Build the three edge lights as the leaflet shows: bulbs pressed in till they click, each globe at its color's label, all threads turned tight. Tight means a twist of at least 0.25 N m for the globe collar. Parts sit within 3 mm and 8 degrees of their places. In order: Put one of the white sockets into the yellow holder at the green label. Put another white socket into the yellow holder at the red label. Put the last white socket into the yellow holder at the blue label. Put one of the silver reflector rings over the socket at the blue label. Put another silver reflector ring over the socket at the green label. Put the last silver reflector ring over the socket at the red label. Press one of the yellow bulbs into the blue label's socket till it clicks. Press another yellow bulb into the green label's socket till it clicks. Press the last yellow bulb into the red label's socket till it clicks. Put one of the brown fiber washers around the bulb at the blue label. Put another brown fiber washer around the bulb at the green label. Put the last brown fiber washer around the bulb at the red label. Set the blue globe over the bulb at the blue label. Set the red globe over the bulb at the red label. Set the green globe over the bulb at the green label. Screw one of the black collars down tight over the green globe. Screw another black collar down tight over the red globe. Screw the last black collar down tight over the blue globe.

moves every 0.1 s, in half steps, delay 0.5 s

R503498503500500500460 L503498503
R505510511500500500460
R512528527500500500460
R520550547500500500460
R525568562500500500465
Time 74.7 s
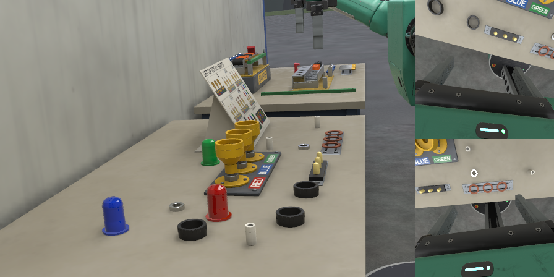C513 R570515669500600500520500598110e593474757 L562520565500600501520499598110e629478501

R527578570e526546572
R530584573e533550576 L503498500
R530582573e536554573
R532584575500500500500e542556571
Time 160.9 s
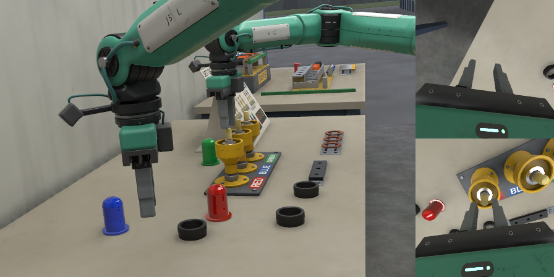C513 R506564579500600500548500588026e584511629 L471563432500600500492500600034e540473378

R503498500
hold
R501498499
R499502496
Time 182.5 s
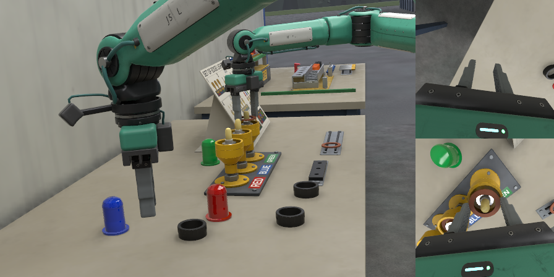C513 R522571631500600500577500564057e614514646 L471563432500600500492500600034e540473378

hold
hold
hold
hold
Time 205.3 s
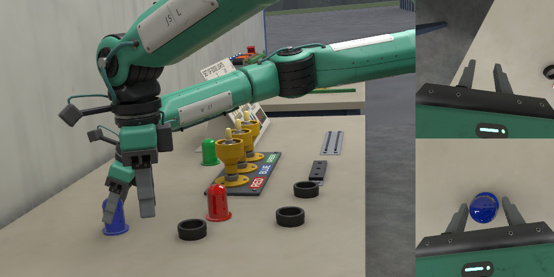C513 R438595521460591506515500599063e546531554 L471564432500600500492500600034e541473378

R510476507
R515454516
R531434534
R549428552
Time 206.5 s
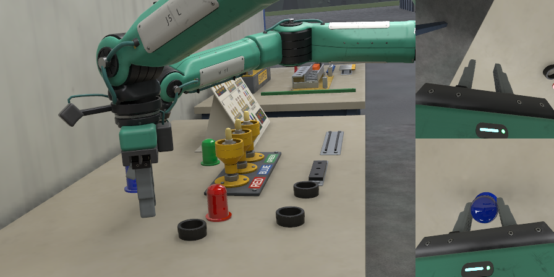C513 R454575539459591506515500599045e553514588 L471563432500600500492500600034e541473378

R572460583e567476577
R575462583e573476574
R575466583
R574468584
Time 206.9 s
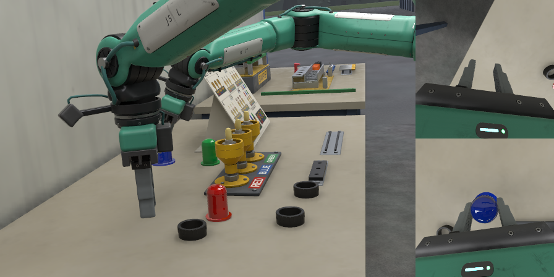C513 R466567553459591506515500599045e561509603 L471564432500600500492500600034e541473378

R574468584
R574470584
R574474584
R574478584
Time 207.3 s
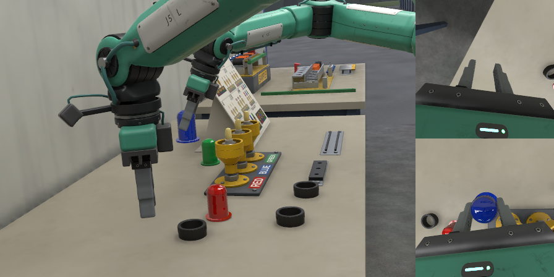C513 R483559572459591506515500599045e580503624 L471563432500600500492500600034e541473378

R571490579e582508541
R566502573e580510535
R548522554
R530540532
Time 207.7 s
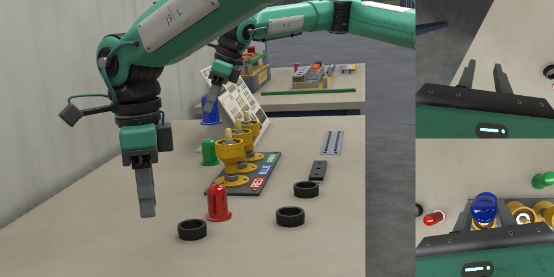C513 R497553587459591506515500599045e594502634 L471563432500600500492500600034e541473378

R512550513
R504548504
R501530499
hold
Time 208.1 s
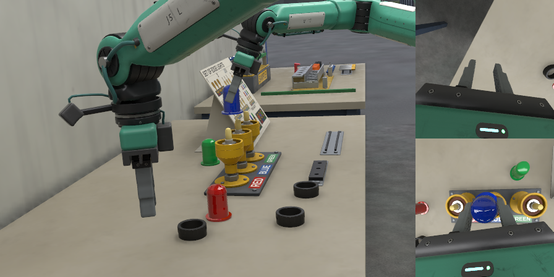C513 R511552603459591506515500599044e612504644 L471563432500600500492500600034e540473378

hold
hold
hold
hold
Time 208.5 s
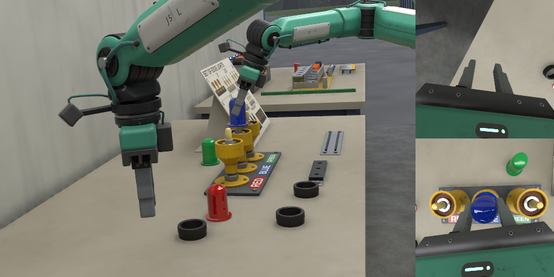C513 R513563606460591506515500599044e617509646 L471564432500600500492500600034e540473378

R501498499
R500498497
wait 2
R501498499
hold
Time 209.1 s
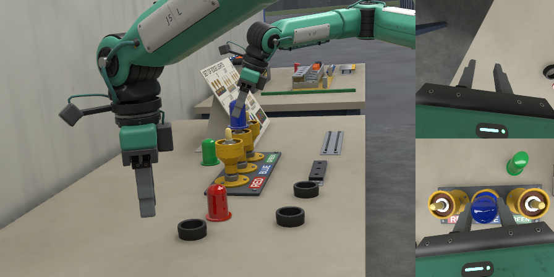C513 R513563606460591506515500599044e617509646 L471563432500600500492500600034e540473378

R501500499
hold
R504504499
R504506499
R503508500
R501508499
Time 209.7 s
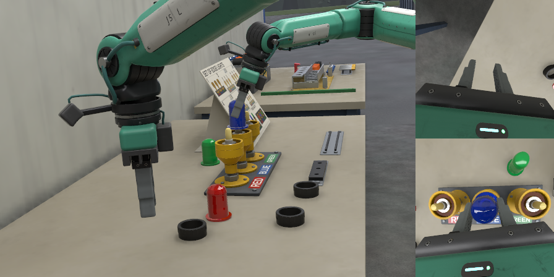C513 R512563605460591506515500599044e616509646 L471563432500600500492500600034e540473378

R501508499
R501508499
R503508500
R503508500
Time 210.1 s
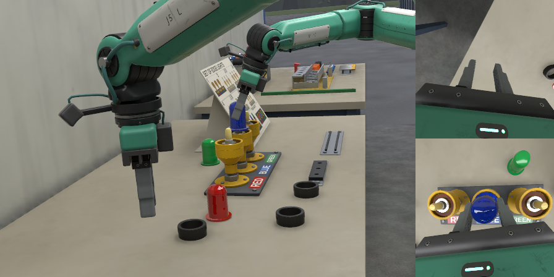C513 R513564605460591506515500599044e617510646 L471563432500600500492500600034e540473378

R503508500
R501508499
R501506499
hold
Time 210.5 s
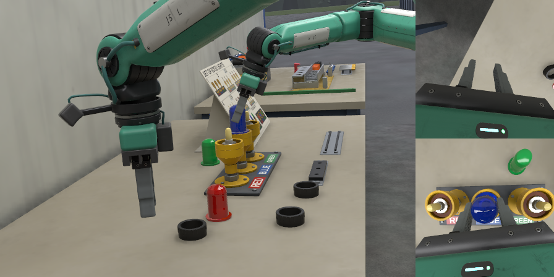C513 R513566605460591506515500599044e616510646 L471563432500600500492500600034e540473378

hold
R501498499
hold
hold
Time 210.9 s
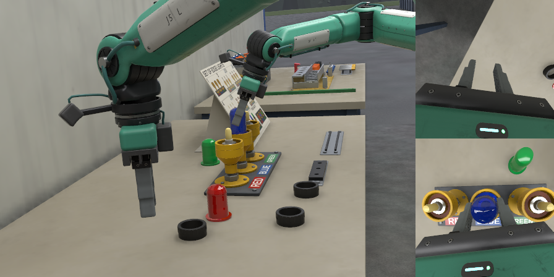C513 R513568605460591506515500599044e616511646 L471563432500600500492500600034e540473378

R503498500
R503498500500500500520
hold
hold
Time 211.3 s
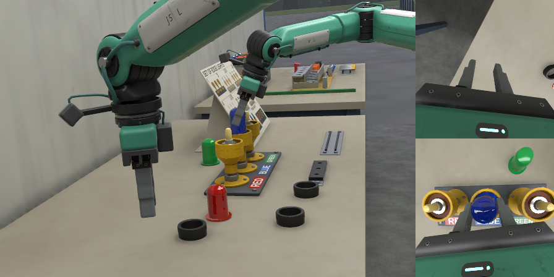C513 R513568605460591506515500599044e616511646 L471564432500600500492500600034e540473378

hold
hold
R503484500
R503464500
R502446496
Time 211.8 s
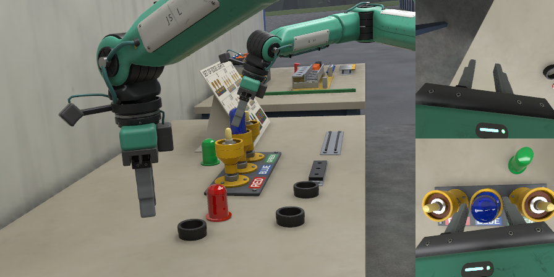C513 R513568605460591506515500599064e616511646 L471563432500600500492500600034e540473378

R500434489500500497500
R495440466499500493500
R489456439499500490500
R483478412499500487500e426468465
R479496396498500486500e410474453
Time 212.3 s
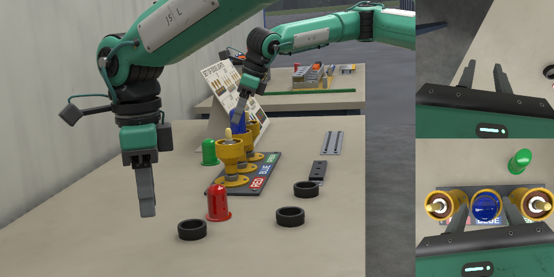C513 R513564605460591506515500599064e616509646 L471563432500600500492500600034e540473378

R478508389498500486500e407480448
R479516388498500486500e407488442
R482522390498500486500
R482526390498500486500
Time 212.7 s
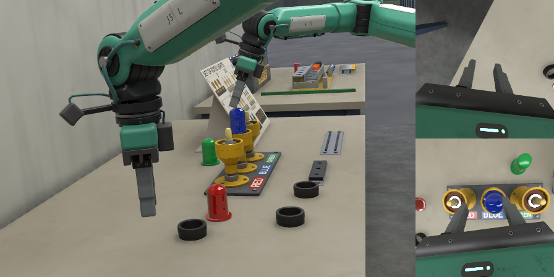C513 R511553596465593505515500599064e607504641 L471563432500600500492500600034e540473378

R481528392498498486500
R481532392498498486500
R481536395498500486500e422512420
R481540398498500486500e426516416
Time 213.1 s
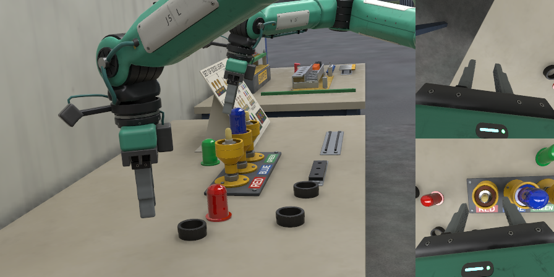C513 R506556573475597504515500599064e588500630 L471564432500600500492500600034e540473378

R482548402498500486500
R486560412498500486500
R491562435498500489500
R497558462497500491500
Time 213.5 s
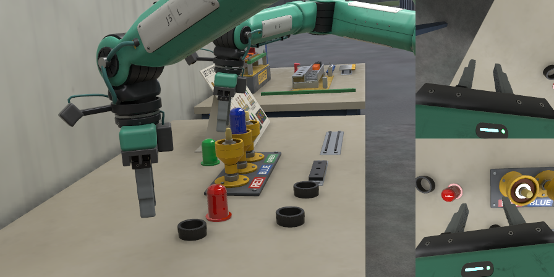C513 R502561553484599503514500599064e575502619 L471564432500600500492500600034e541473378

R500538486
R503516497499500499500
R503500500
hold
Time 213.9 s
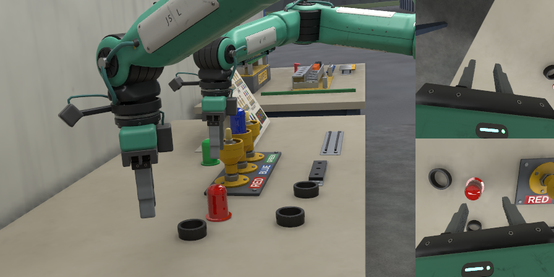C513 R497572533495600501515499599064e561506602 L471564432500600500492500600034e541473378

hold
hold
hold
R503498506
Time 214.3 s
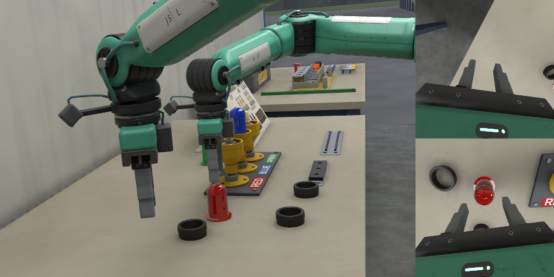C513 R496581528500600500515500599064e557512597 L471563432500600500492500600034e541473378

hold
hold
hold
R500512500
R497530500
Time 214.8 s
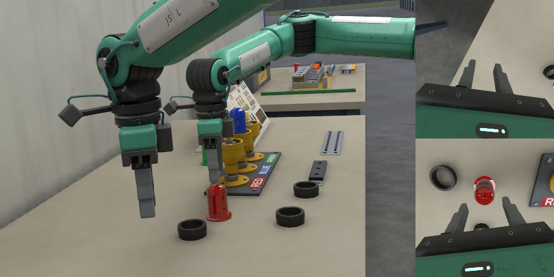C513 R496580528500600500515500599064e557512597 L471564432500600500492500600034e541473378

R497542500
R500546500
R503544500
R504538502
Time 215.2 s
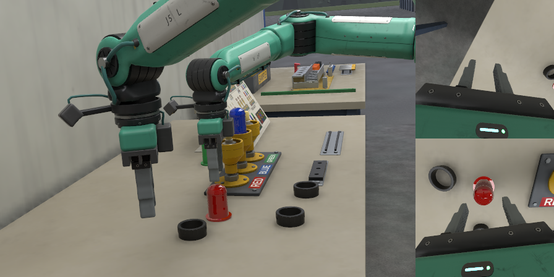C513 R496580528500600500515500599064e557512597 L471564432500600500492500600034e541473378

R503528503
R501520501
hold
hold
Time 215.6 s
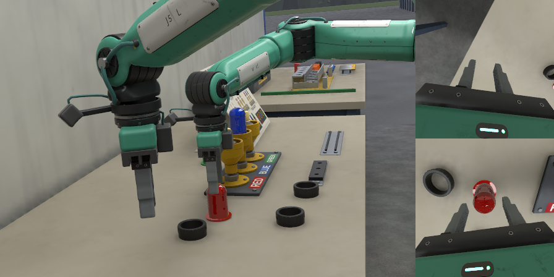C513 R495590528500600500515500599064e556518596 L471564432500600500492500600034e541473378

hold
hold
hold
R501498501500500500477
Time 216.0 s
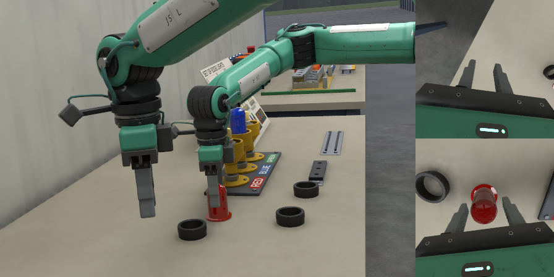C513 R495596528500600500515500599064e556520595 L471564432500600500492500600034e541473378

hold
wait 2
R504486502
R505466506
R506440519e511468517
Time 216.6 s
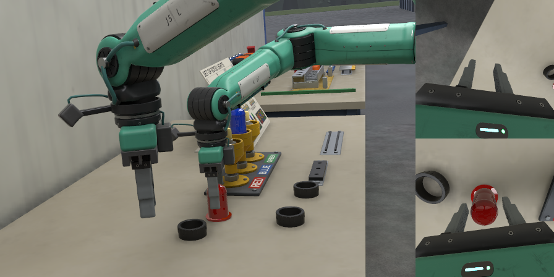C513 R495596528500600500515500599058e556520595 L471564432500600500492500600034e541473378

R509422538e518454527
R512412557
R516416570
R519422578
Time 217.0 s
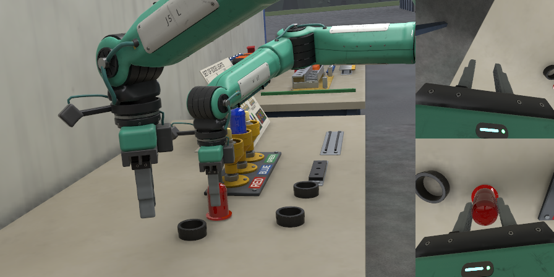C513 R495593528500600500515500599045e556519596 L471564432500600500492500600034e541473378

R519428584
R518432587
R520434588
R520436591
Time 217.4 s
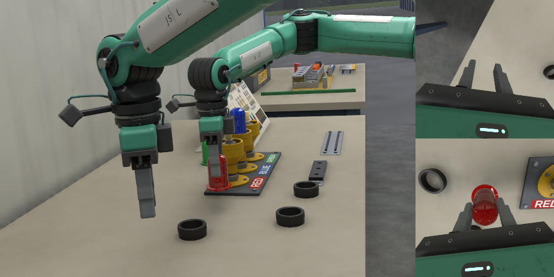C513 R497578536500600500515500599045e560511602 L471564432500600500492500600034e541473378

R520438591e550476544
R518452587e548480540
R517470577
R514500558
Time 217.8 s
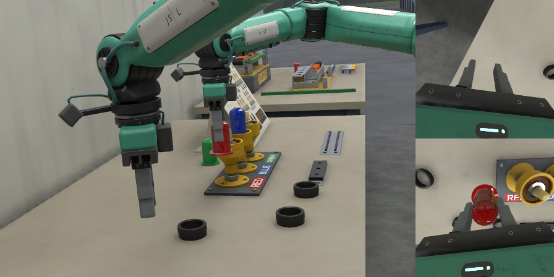C513 R501564554500600500515500599045e569505614 L471564432500600500492500600034e541473378

R510528537
R506546519
R504550507
R501540501
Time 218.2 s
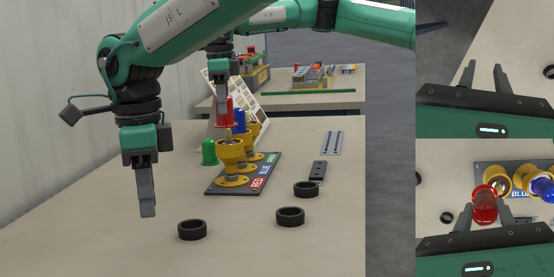C513 R505553572500600500515500599045e580500624 L471564432500600500492500600034e541473378

R501518499
R503504500
hold
hold
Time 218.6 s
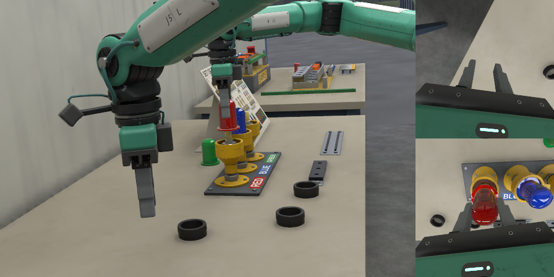C513 R506560579500600500515500599045e585504628 L471564432500600500492500600034e541473378

hold
hold
R501498499
hold
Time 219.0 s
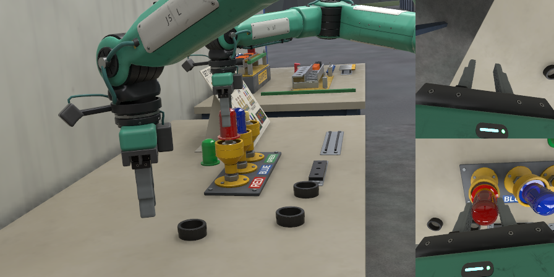C513 R506563579500600500515500599045e585505629 L471564432500600500492500600034e541473378

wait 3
R501500499
R501504499
R503508500
R503510500
R503508500
R503508500
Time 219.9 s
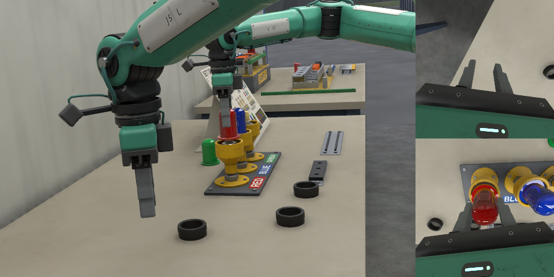C513 R506563579500600500515500599045e584505628 L471563432500600500492500600034e541473378

R503508500
R503510500
R503510500
R503508500
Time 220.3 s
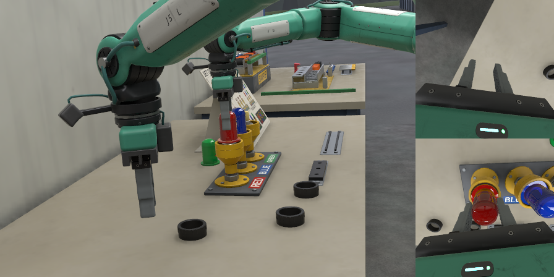C513 R506566579500600500515500599045e584506628 L471564432500600500492500600034e541473378

hold
hold
R503500500500500500519
hold
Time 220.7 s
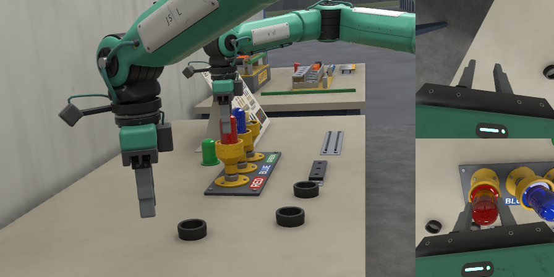C513 R506568579500600500515500599045e584507629 L471564432500600500492500600034e541473378

hold
hold
R503494500
R503476500
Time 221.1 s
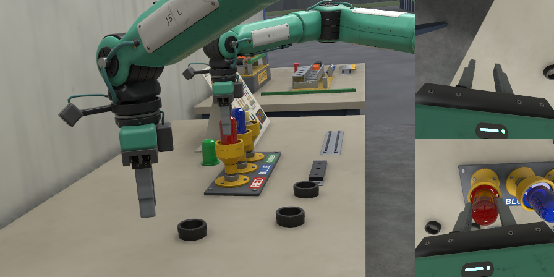C513 R506568579500600500515500599059e584508629 L471564432500600500492500600034e541473378

R501454501
R500438506499502501500e500472494
R498432513499504501500e504468496
R495446532500508500500
R490466553500510500500
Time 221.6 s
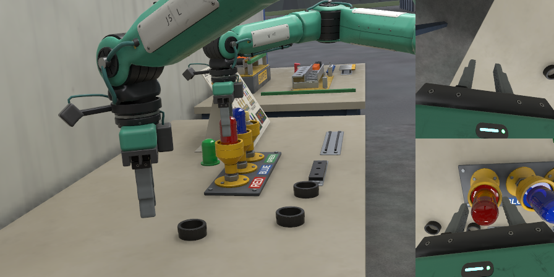C513 R506568579500600500515500599064e584508629 L471564432500600500492500600034e541473378

R483492579500512500500
R480510596500514500500
R478522603500516500500
R478528603501516501500
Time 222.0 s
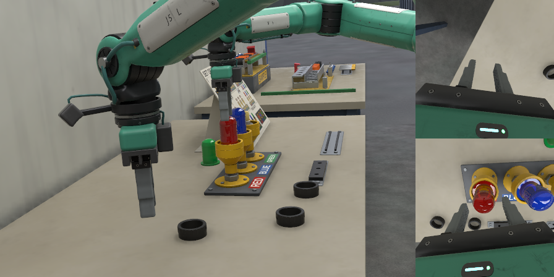C513 R506557580500600500516500599064e585502628 L471563432500600500492500600034e541473378

R478534600501516501500
R479538597500516500500e493516498
R479544597500516500500e487520495
R479546591501516501500
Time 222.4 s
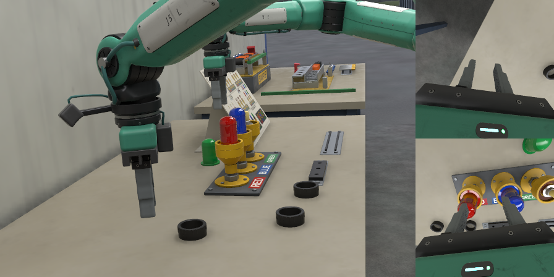C513 R502554594500600500524500597064e588503631 L471564432500600500492500600034e540473378

R480556581501516501500
R485566569501514501500
R492562544501512501500
R498550521501508501500
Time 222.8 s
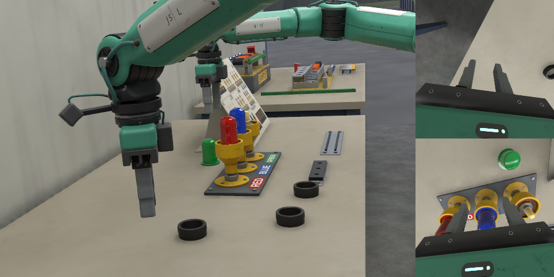C513 R497561616500600499536501593064e589507632 L471563432500600500492500600034e541473378

R500526506
hold
hold
hold
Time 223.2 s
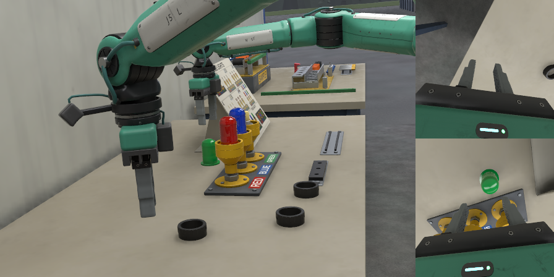C513 R493575635500600499547501588064e586515631 L471564432500600500492500600034e541473378

hold
R503514500
R503530500
R503542500
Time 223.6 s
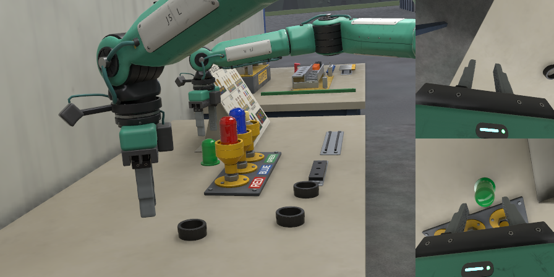C513 R493580636500600500549500587064e586517631 L471563432500600500492500600034e541473378

R503546500
R503544500
R503540500500502500500
R501528499
R501518499500500500500
